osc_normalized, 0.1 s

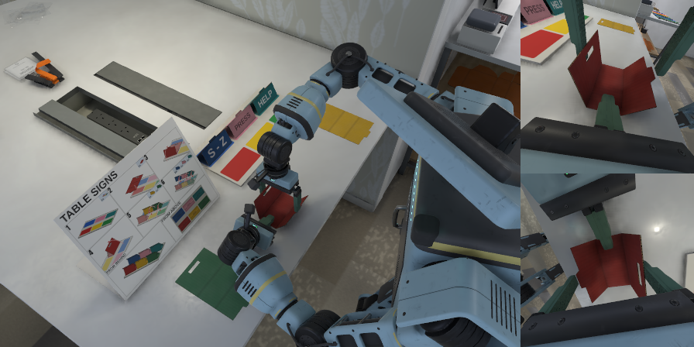R 414 -124 70, -11 3 -99, 95 -30 -12, 110. L 432 -81 15, -22 -85 -47, -97 25 0, 0. Base. Camera 236 654 1141, 19 -61 -77, -95 -30 0

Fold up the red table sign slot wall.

[0.000, 0.000, 0.000, 0.000, 0.000, 0.000, -1.00, 0.000, 0.000, 0.000, 0.000, 0.000, 0.000, 1.00, 0.000, 0.000, 0.000]
